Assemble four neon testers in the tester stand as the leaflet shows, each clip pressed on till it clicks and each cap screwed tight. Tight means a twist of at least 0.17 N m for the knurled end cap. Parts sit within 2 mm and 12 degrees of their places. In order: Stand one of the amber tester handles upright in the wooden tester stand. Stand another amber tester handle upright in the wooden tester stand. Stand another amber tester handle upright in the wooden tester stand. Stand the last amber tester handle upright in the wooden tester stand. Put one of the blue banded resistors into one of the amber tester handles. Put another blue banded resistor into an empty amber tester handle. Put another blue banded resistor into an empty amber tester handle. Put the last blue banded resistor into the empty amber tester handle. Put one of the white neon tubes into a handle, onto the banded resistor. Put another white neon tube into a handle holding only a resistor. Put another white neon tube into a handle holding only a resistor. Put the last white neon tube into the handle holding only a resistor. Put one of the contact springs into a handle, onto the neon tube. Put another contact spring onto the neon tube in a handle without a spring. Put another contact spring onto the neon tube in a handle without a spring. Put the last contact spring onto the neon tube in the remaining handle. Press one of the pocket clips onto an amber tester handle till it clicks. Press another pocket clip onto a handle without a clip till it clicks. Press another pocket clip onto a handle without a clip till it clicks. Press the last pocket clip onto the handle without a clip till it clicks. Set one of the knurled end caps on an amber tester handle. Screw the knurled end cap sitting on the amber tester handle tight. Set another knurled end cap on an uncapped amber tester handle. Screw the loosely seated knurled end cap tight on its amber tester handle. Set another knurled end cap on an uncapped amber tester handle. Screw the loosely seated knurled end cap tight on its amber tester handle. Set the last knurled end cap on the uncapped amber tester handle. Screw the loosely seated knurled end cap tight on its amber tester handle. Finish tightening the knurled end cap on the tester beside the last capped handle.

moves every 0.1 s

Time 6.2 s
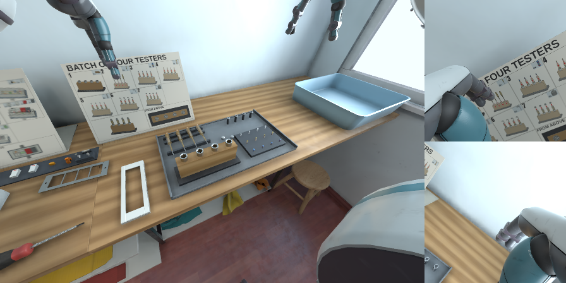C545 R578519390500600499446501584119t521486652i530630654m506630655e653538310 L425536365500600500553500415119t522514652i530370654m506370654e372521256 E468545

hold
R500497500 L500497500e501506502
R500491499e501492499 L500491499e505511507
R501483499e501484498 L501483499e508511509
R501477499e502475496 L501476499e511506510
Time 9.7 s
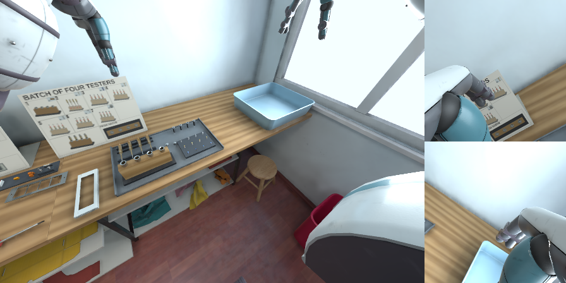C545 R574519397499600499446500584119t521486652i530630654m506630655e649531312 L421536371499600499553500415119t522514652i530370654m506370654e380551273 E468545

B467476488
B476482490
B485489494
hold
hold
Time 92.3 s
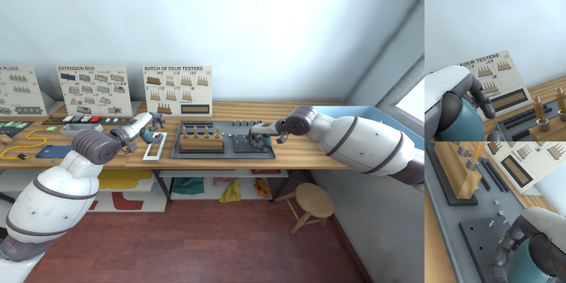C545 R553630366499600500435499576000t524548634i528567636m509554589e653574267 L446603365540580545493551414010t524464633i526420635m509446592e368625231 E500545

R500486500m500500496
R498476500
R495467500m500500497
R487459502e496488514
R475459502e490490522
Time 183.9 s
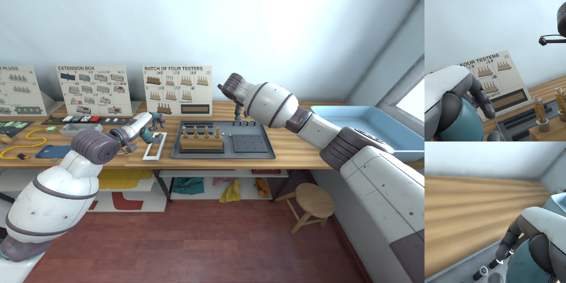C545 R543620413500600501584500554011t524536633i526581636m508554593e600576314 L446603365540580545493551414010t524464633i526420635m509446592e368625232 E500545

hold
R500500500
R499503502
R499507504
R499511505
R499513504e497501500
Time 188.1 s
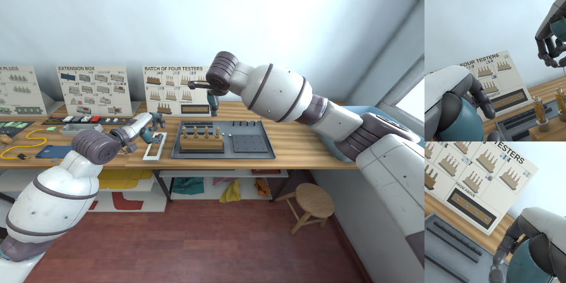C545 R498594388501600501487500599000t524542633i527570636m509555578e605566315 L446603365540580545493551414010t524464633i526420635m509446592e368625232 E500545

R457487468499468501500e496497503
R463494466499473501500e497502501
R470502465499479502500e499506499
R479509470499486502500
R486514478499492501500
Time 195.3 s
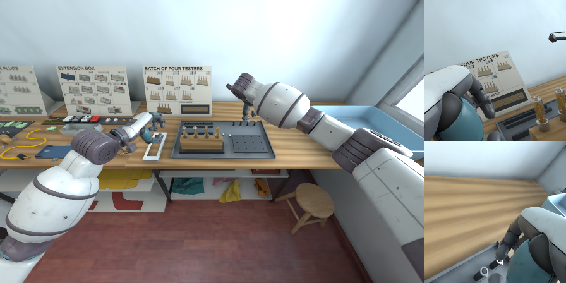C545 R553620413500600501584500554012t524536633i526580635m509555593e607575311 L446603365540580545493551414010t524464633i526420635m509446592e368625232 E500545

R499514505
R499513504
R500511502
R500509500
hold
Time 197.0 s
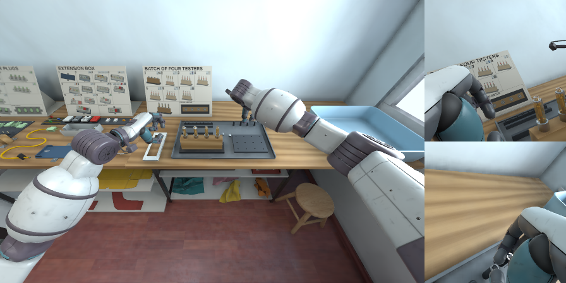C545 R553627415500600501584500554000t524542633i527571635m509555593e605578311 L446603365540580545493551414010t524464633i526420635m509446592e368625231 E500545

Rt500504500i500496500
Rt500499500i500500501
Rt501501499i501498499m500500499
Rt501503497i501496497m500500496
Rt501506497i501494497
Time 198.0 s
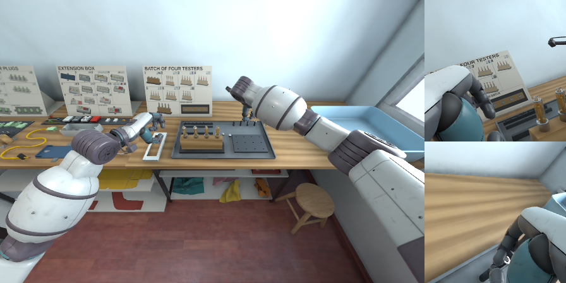C545 R553623415500600501584500554000t524543633i527570636m509555584e605577311 L446603365540580545493551414010t524464633i526420635m509446592e368625232 E500545

R498479499m500500496e501488504
R496470498e501486505
R487467492499493500500m500500497e505487502
R476470485499481500500m500501498e512489497
R465476478500471500500e518491493
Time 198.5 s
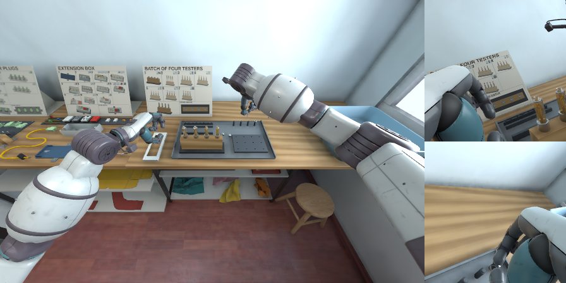C545 R546609411500600500574500567000t524543633i527570636m509556579e608571312 L446603365540580545493551414010t524464633i526420635m509446592e368625231 E500545

R459479475500466500500
R456481473500465500500
R454481472499465500500
R454481472499466501500e510493496
R454480472499466501500e508491498
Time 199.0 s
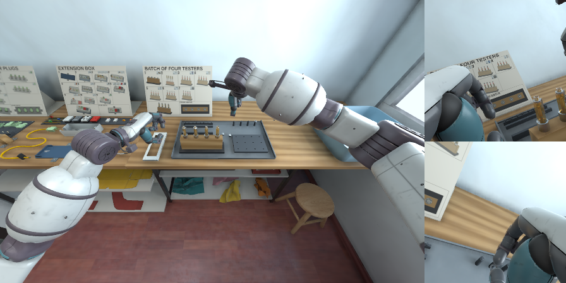C545 R526600398501600501529499596000t524543633i527570636m509556579e614568310 L446603365540580545493551414010t524464633i526420635m509446592e368625231 E500545

R455480472499465501500e505492499
R454481472499465501500e502495500
R456483471499466502500e500496501
R458488468499468502500e499498501
R464494467499473501500e500502500
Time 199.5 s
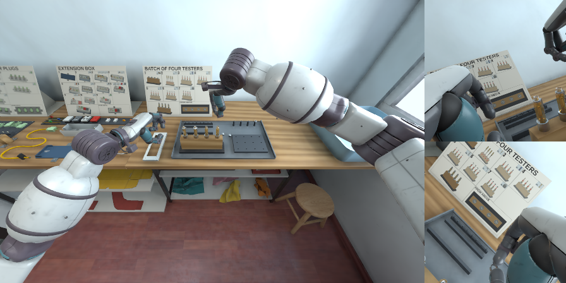C545 R502591381501600500467500594000t524543633i527570636m509556579e614565310 L446603365540580545493551414010t524464633i526420635m509446592e368626231 E500545

R471501465499479501500e500504499
R479509469499486501500
R486513478499492501500
R491515488499496501500
R495515495
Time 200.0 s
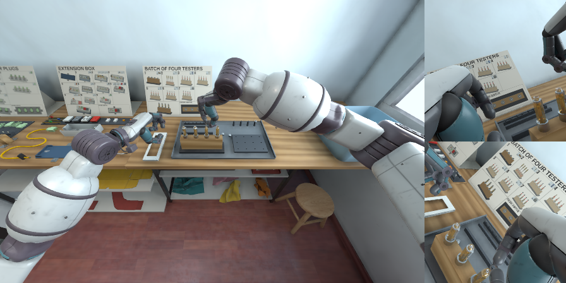C545 R494595370500600500450500587000t524543633i527570636m509556579e614568310 L446603365540580545493551414010t524464633i526420635m509446592e368625232 E500545

R498511499
R499506500
hold
hold
hold
R500501500t501508497i502492496
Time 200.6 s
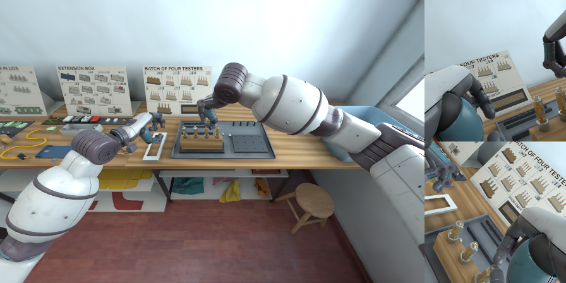C545 R494598370500600500450500587000t524543633i527570636m509556579e614570309 L446603365540580545493551414010t524464633i526420635m509446592e368625232 E500545

R500503501
R499503501
R499503500
R500502500
R500502500
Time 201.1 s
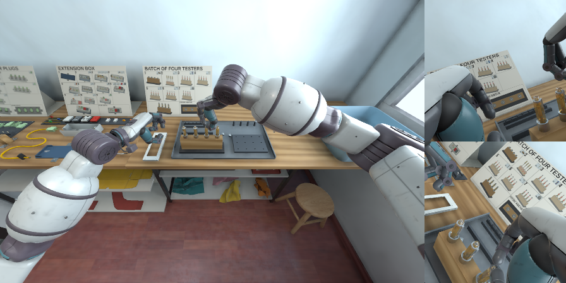C545 R494599370500600499450500587000t524543633i528570636m509556579e614570309 L446603365540580545493551414010t524464633i526420635m509446592e368625231 E500545

R500502500
R500503500
R500504500
R500500500
hold
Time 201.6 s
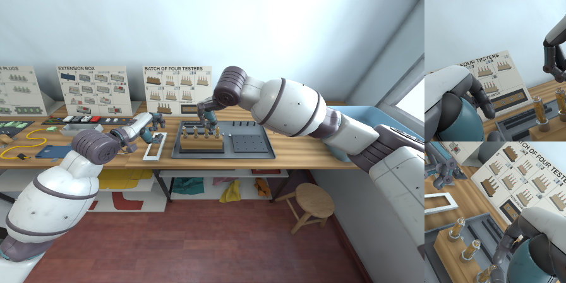C545 R494601370500600499450500587000t524543633i528570636m509556579e614571309 L446603365540580545493551414010t524464633i526420635m509446592e368625232 E500545

hold
hold
hold
hold
hold
R501500501
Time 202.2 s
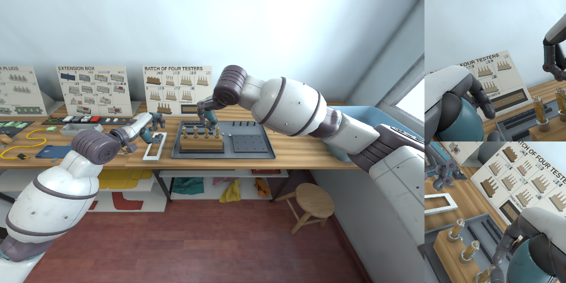C545 R494600370500600500450500587000t524543633i528570636m509556579e614571309 L446603365540580545493551414010t524464633i526420635m509446592e368625231 E500545

R502500501
R502500501
R501500501501499501500
R501500501
R501501501500500500500
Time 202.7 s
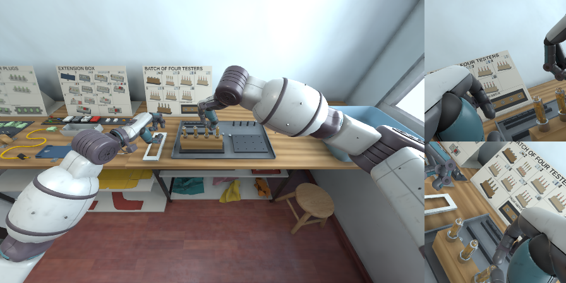C545 R494600370499600500449499586000t524543633i528570636m509556579e615571308 L446603365540580545493551414010t524464633i526420635m509446592e368625232 E500545

R500501500
R499502500
R499503499
hold
R500502499
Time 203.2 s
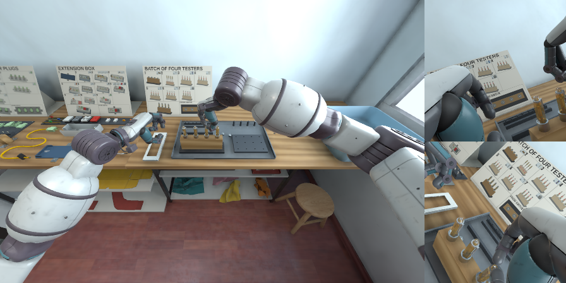C545 R494601370499600500450500586000t524543633i528570636m509556579e614571308 L446603365540580545493551414010t524464633i526420635m509446592e368625231 E500545

R499502500
hold
hold
hold
R500501499
R500502500t503508497
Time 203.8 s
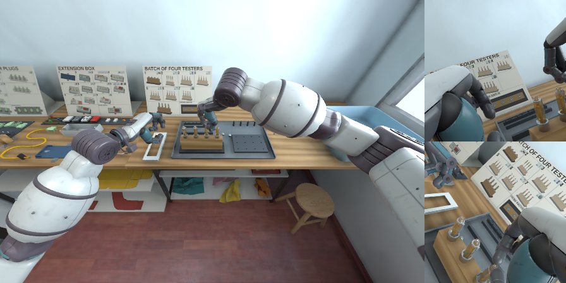C545 R494601370499600500450500586000t524543633i528570636m509556579e614572308 L446603365540580545493551414010t524464633i526420635m509446592e368625232 E500545

R500504500
R500505501
R500506500
R500507500
R500509500
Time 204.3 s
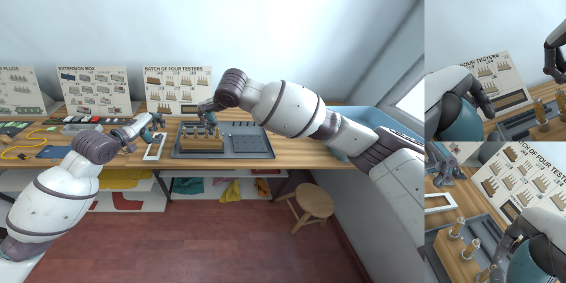C545 R494602370499600500450499586000t524543633i528570636m509556579e614572308 L446603366540580545493551414010t524464633i526420635m509446592e368625232 E500545

R500510501
R500511501
Rt502506498i500494498
Rt501504499i499496499m500499502
Rm500499504
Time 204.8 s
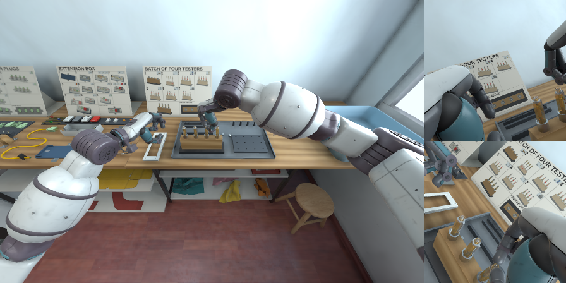C545 R494602371499600500450499586000t524542633i527570635m509556580e614573308 L446603366540580545493551414010t524464633i526420635m509446592e368626232 E500545

hold
Ri500497499m500500503
R500508500t501502500i500499500m500500499
Rt500499500i500500501m500500498
R500506500500500500500i500501500
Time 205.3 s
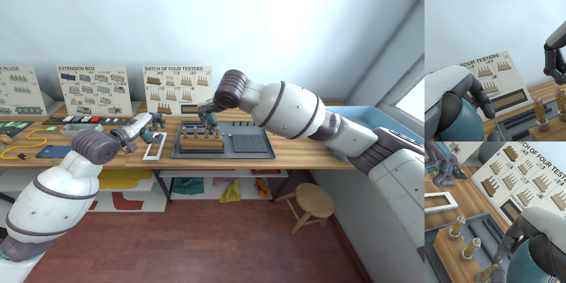C545 R494603371499600500450499586000t524542632i527570635m509555582e614573308 L446603366540580545493551414010t524464633i526420635m509446592e368625232 E500545

R500505500t500499500
R500503500t500498501i500501500
R500501500t500496501i499502500
R500500500t500492502i499508500m500500502
R500498501t501490503i499509500m500499506
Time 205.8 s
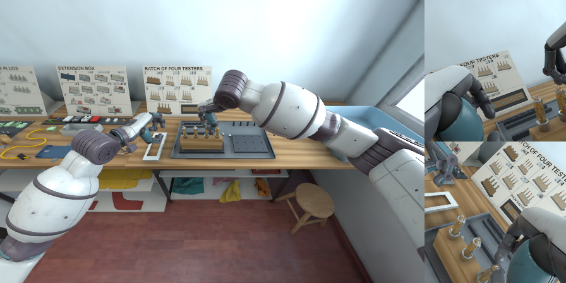C545 R494603370499600500450499586006t524539632i527576635m509555583e614573308 L446603365540580545493551414010t524464633i526420635m509446592e368625231 E500545

R500492501t501490502m500500507
R502485500t501491502m500500507
R507481503500503500500t500493501m500500505
R513483508500508501500t500501500m500500504
R522489516500516501500t500505500i500500501e506491499
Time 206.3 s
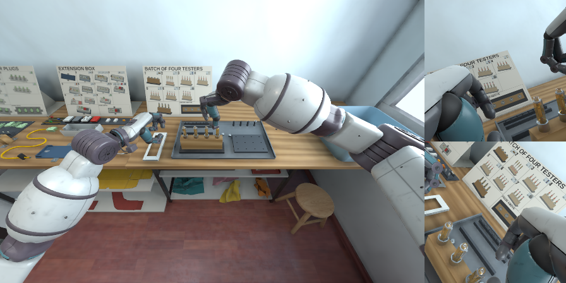C545 R496596372499600500454499589017t524530634i526581635m509554592e615570309 L446603366540580545493551414010t524464633i526420635m509446592e368625232 E500545

R533493523500524500500t500506499
R541493529500530499500
R543494530500533500500
R544495531500533500500e500493502
R545497531500533499500
